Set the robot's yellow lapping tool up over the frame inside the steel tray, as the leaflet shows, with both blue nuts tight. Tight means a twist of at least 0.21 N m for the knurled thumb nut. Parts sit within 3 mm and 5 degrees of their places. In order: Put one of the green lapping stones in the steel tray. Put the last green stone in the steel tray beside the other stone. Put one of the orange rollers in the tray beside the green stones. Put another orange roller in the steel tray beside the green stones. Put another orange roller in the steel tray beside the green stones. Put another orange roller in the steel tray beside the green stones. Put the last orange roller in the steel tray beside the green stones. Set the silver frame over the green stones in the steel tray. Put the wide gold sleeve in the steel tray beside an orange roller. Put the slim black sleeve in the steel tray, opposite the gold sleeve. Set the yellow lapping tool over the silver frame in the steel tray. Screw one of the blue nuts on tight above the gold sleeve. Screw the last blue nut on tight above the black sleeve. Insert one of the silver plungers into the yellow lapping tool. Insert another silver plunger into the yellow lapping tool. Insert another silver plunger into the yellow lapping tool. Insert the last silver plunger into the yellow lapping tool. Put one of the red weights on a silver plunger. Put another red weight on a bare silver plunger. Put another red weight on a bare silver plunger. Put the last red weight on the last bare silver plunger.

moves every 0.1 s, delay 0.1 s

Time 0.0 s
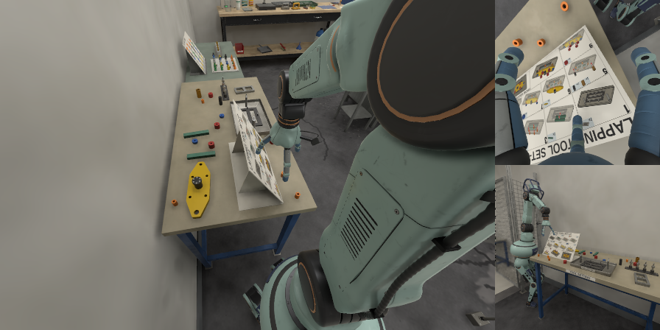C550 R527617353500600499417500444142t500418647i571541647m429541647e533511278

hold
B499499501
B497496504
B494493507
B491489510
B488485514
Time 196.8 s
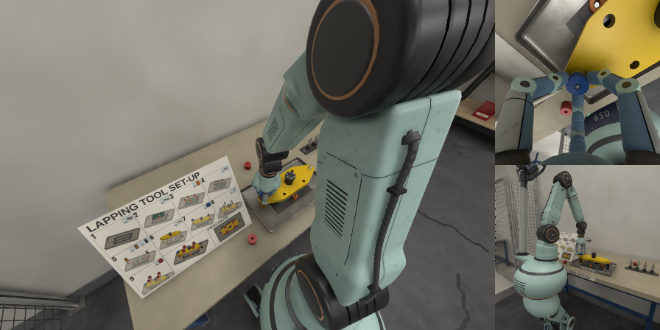C550 R515652338500600500573500432025t500479646i518511646m484510646e527515294

R499499500500520501500
R499500500500505500500
hold
hold
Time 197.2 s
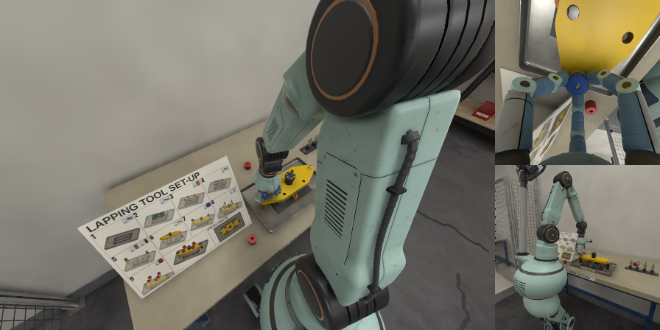C550 R515652338500600500542500409025t500479646i518511646m484510646e527515294

Ri480492490m519489489
Rt500506498i489496496m510494495
Rt500500499i500499500m501500500
Rt500498500i502501500m498501500
R500500500t500496500i503502500m496502500
Rt500496500i503502500
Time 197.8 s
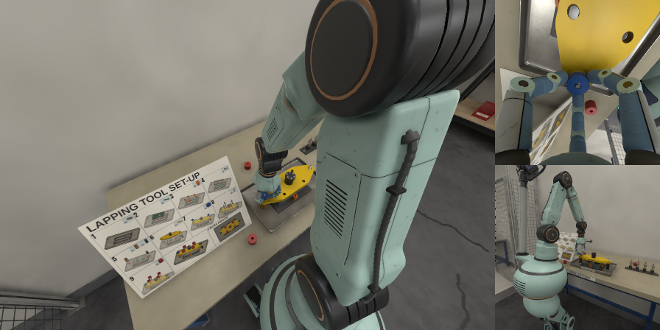C550 R515652338501600500543500410030t500477646i521512647m483511647e527515294

hold
Rt500499500i502501500m496502500
hold
R500500500500488500500m497501500
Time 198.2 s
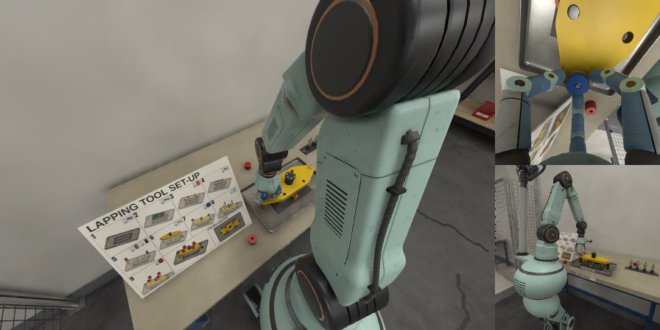C550 R515652338501600500543500410037t500473646i523514647m479513646e527515294

R500500500500466500500t500499500
R500500500500451500500t500499501m499500500
R500500500500447500500
R500500500500447500500
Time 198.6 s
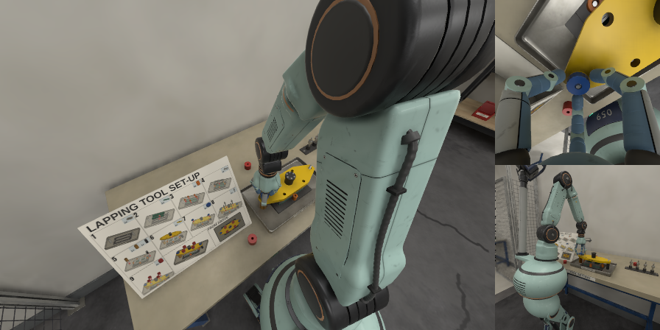C550 R515652338500600500584500445039t500473646i523514647m477514647e527515294

R500500500500446500500
R500500500500446500500
R500500500500446499500
R500500500500446499500
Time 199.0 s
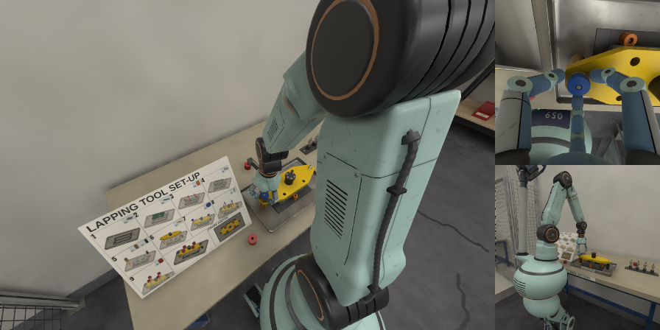C550 R515652338500600500597500524039t500472647i523514647m477514647e527515294

R500500500500446500500
R500500500500447500500
R500500500500448500500
R500500500500446499500
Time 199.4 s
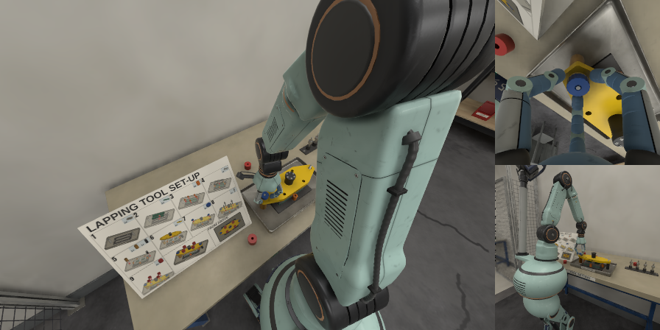C550 R515652338500600500558500582039t500472647i523514647m477514647e527515294

R500500500500447499500
R500500500500446499500
R500500500500447500500
R500500500499446500500
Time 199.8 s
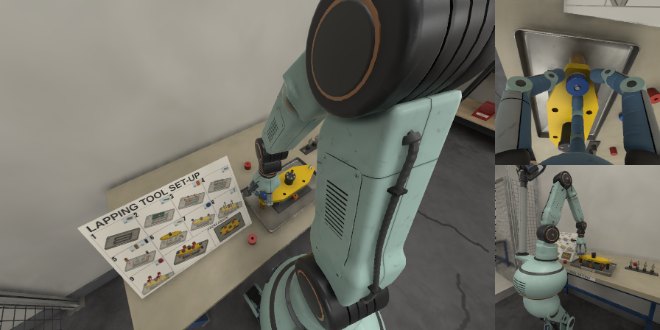C550 R515652338500600501469499595039t500472647i523514647m477514647e527515293

R500501500500446499500
R500501500500447499500
R500500500500446499500
R500500500500446499500
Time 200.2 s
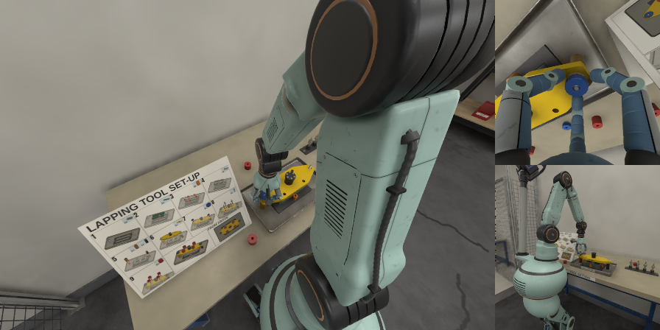C550 R515652338500600500410500543039t500472647i523514647m477514647e527515294

R500500500500446500500
R500500500500459500500
R500500500500481500500
R500500500500495500500
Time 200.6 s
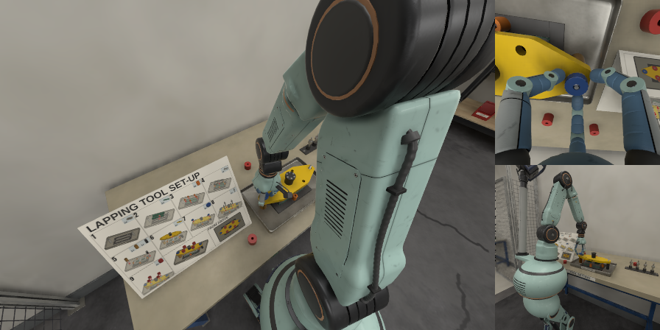C550 R515652338500600500403500477039t500472647i523514647m477514647e527515294

hold
hold
Rt500506500i495497500m504498500
hold
Rt500506500i495497500m504498500
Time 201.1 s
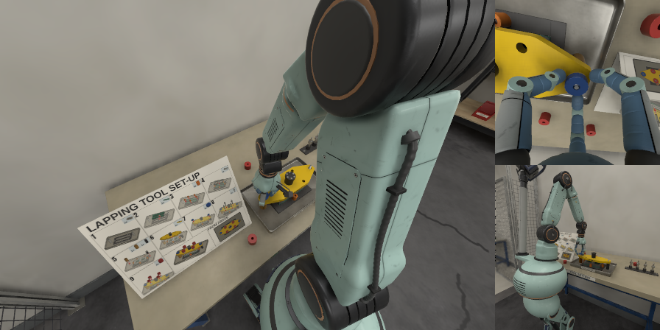C550 R515652338500600500403500475035t500475647i522513647m478513647e527515294

Ri495497500m504497500
Rt500501499i495497499m504497500
Ri499499499m504497500
Rt500508497i491494496m507496497
Rt500521491i477486486m521488487
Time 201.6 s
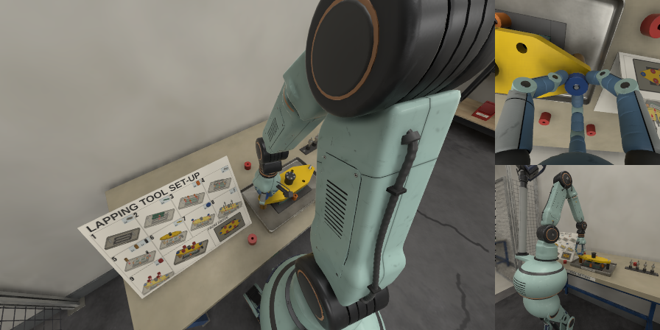C550 R515652338500600500403500475027t500477647i518511647m482510647e527515294

Rt500526487i471483480m527485481
Ri473483481m526485482
R500500500500512500500t500523488
R500499500500534500500
R500499500500549500500i474483482
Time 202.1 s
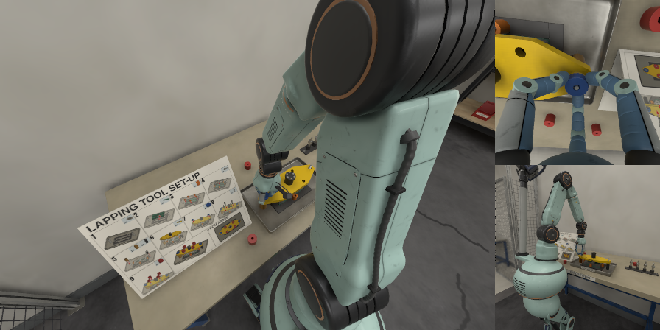C550 R515652338500600500401500490024t500479646i516510646m484511646e527515294

R500499499500554500500t500524487i472482480m526483481
R500499499500554501500t500527484i469480476m529481477
R500499499500554501500t500530482i466479472m532479473
R500499499500555501500t500531481i465478470m533478471
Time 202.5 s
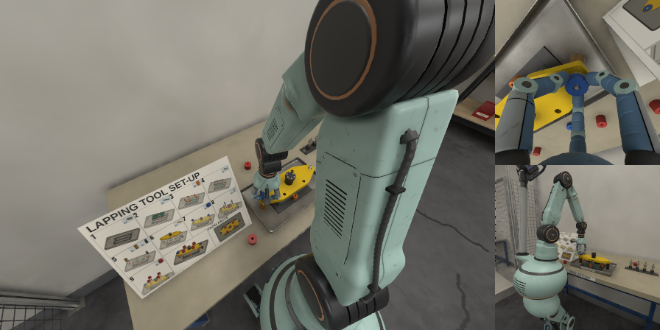C550 R515652338500600500424500565024t500480646i516510646m484511646e527515294

R500499499500555501500
R500499499500555501500i466477471
R500499499500555500500
R499499499500554500500
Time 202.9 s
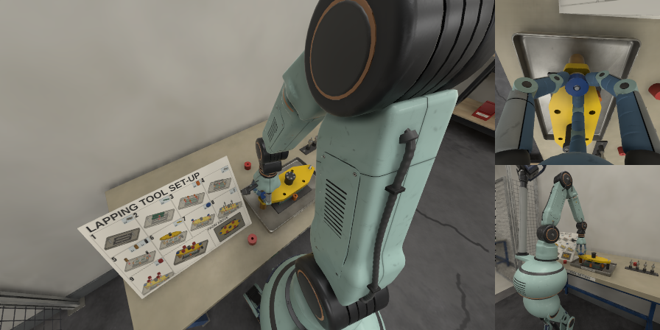C550 R515652338500600500498500600023t500480646i516511646m484511646e527515294

R499499498500554501500
R499499498500555501500
R499499499500553500500
R499498499500553500500
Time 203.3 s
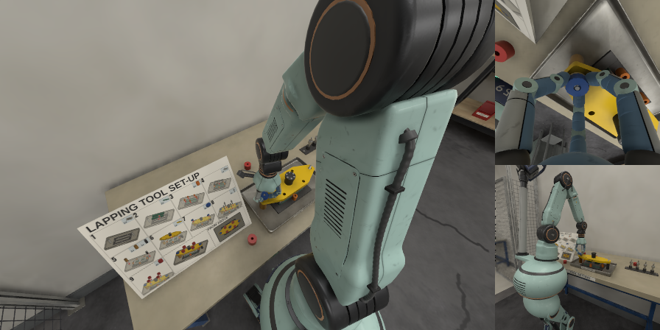C550 R515653338500600500572500569023t500480646i516511646m485512646e527515294

R499498499500554501500t500530482i465478470m531475472
R499499499500551501500
R498498500500542500500
R498498500500534500500i461482470m527473474
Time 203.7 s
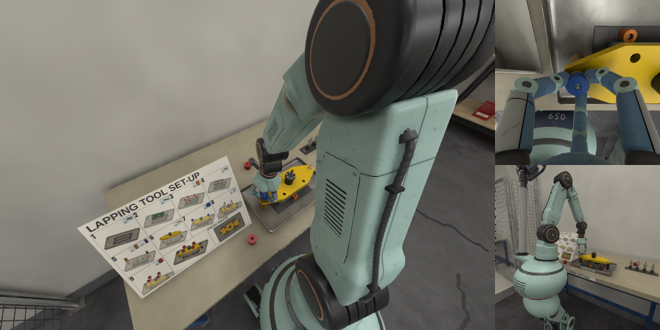C550 R516653338500600500600500500023t500480646i520507646m489514645e527515294

R498498501501527500500m524471474
R499498502501518500500i458486469m522469474
R499498502500508500500
Rt501530482i457487469m521467474
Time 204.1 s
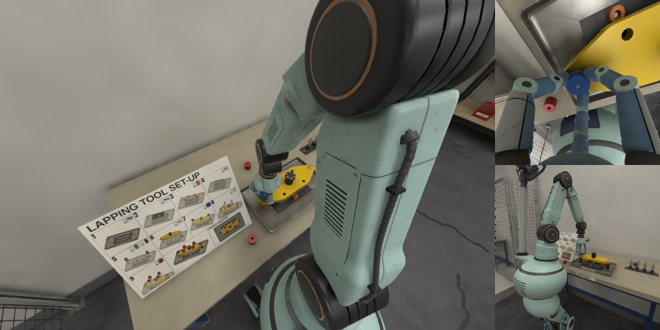C550 R515653338500600500595500468024t500480646i521505646m491515644e527515294

hold
Rt501530482i456488469m521466474
Rt501516493i476491488m515482488
Rt500500501i500499500m501500500
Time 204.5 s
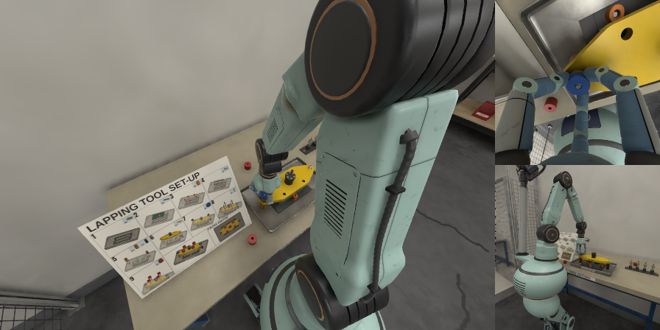C550 R515653338500600500595500467024t500480646i521506646m490515645e527515294

Rt500498500i502501500m498501500
Rt500496500i503502500m496501500
Rt500491499i506506499m490502500
Rt500490499i505507499m488502500
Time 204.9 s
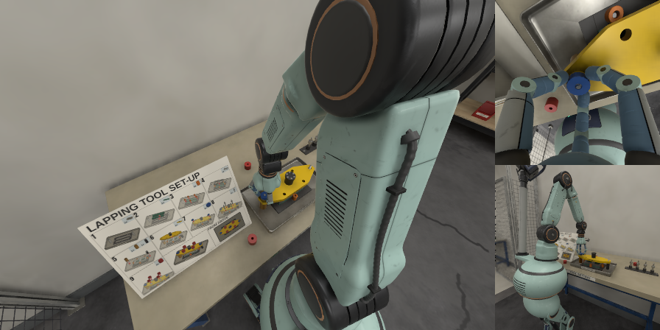C550 R515652338500600500594500467031t500477646i524507647m487518645e527515294

Rt500495500i502506500m487502501
Ri500504500m491497501
Rm496496501
Ri499501500
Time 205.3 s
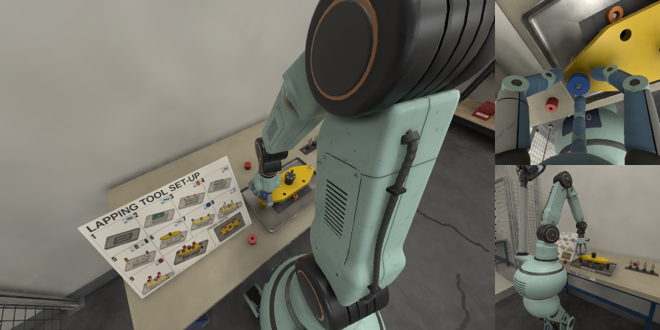C550 R515652338500600500594500466046t500470646i527514646m475519646e527515294

hold
hold
R500490500500499500500t500497500i502502500m498501500
R500481502500497500500
R497481510500491500500
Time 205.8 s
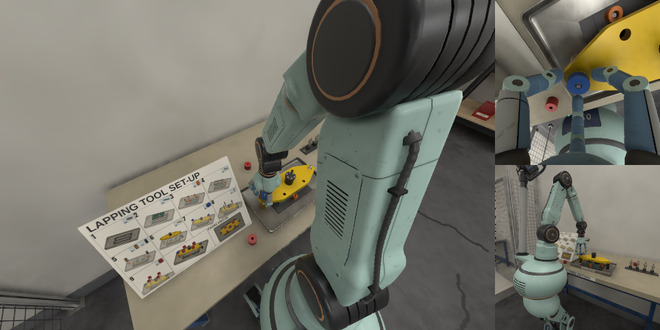C550 R515650338500600500594500467045t500470646i526515646m474516647e528515292

R494488518500484500500
R492493523500481500500m499500500
R491498523500482500500
R491500521500482500500
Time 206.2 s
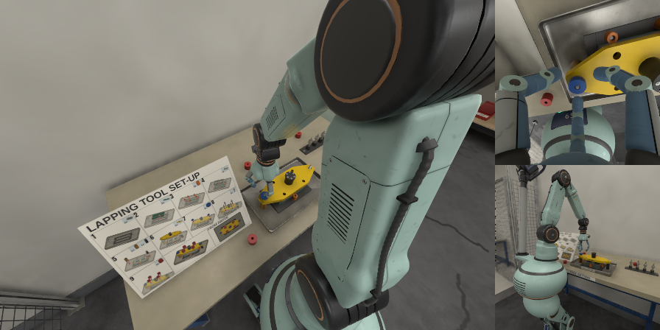C550 R513644345500600500599500487050t500467646i528516647m472517647e528514291

R492501521500481500500
R492501520500481500500
R491501520500482500500
R490501518499482500500
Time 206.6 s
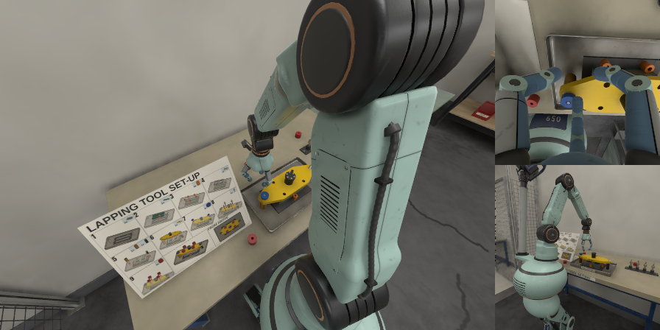C550 R509645354500600500599500516050t500467646i528516647m471516647e526517298

R489502517499481500500
R488502516500481500500
R487502514500482500500
R485503512500482500500
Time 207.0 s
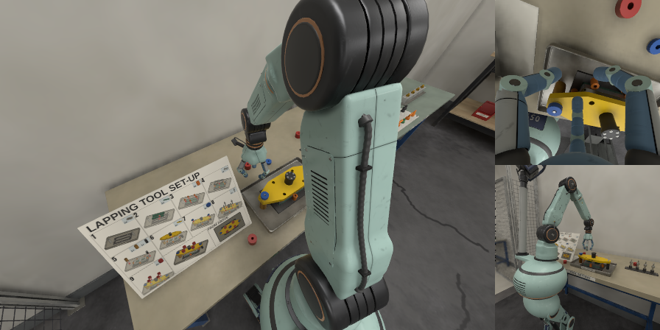C550 R505645362500600499590500543050t500467646i528516647m471516647e523520304

R484503511500481500500
R483502509500481501500
R482502508500482501500
R482502508500482500500
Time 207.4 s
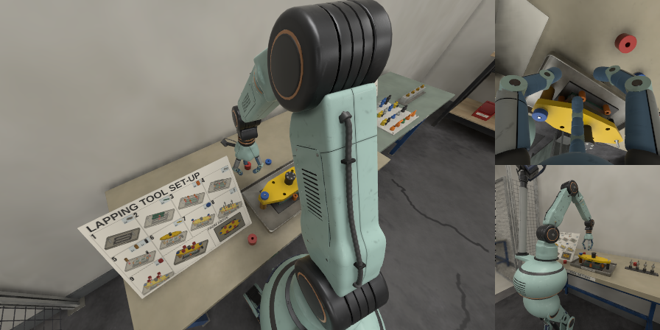C550 R498646367501600498574501567050t500467646i528516647m471516647e520524309

R483502508501482500500
R482501507501481501500
R482500507500481501500
R482501508500482501500
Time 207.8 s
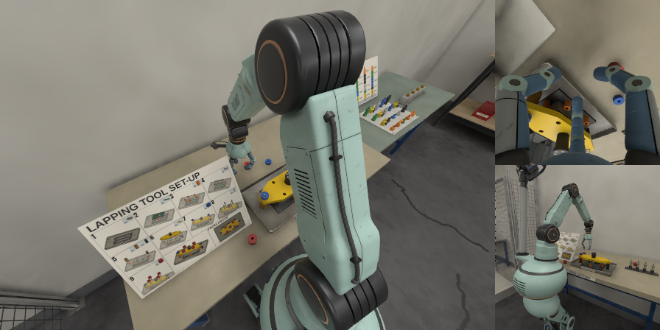C550 R490647370501600499552501585050t500467646i528516647m471516647e516526312

R482501509501482501500
R482500509501482500500
R481501509501481500500
R481502509500482501500
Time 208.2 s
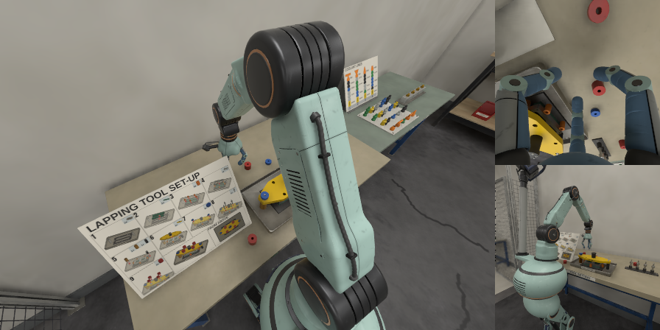C550 R482647374500600500526500597050t500467646i528516647m471516647e512529314

R481504508500482501500
R480506507501482500500
R481510506501481500500
R484516505500481500500
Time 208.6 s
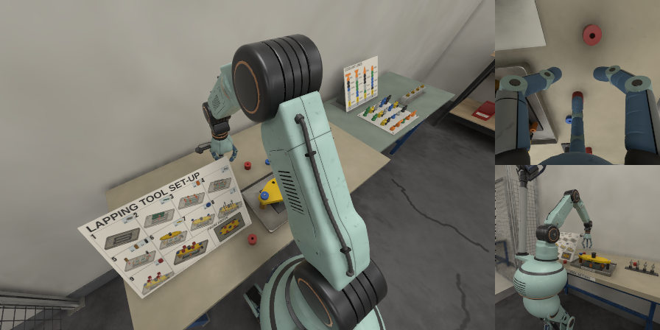C550 R473649378500600500498500600050t500467646i528516647m471516647e508534318

R488519503500483500500
R494513502500490500500
hold
hold
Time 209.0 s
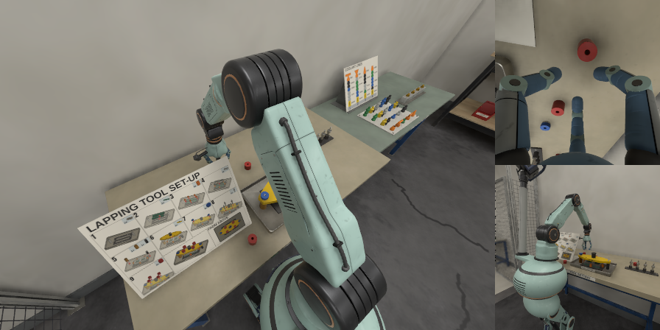C550 R468656379500600500475501597050t500467646i528516647m471516647e504539321

hold
hold
B499497500
B498493500
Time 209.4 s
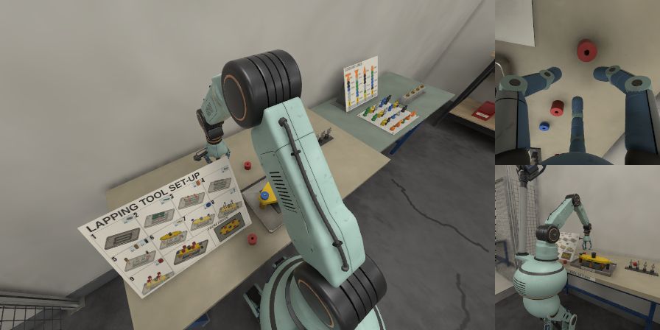C550 R468656380500600500474500597050t500467646i528516647m471516647e504539321

B497488500
B495483500
B494479500
B493475500
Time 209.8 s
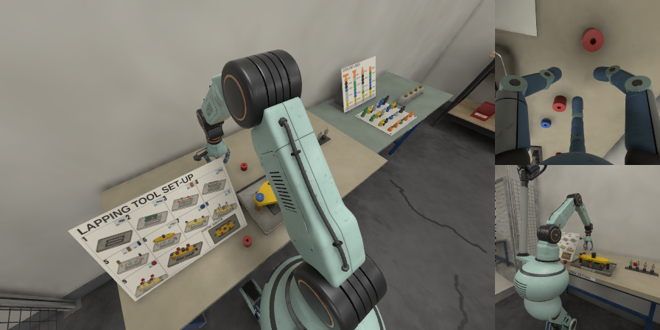C550 R468656380500600500474500597050t500467646i528516647m471516647e503539321

B492472500
B492469500
B491466501
B490465501
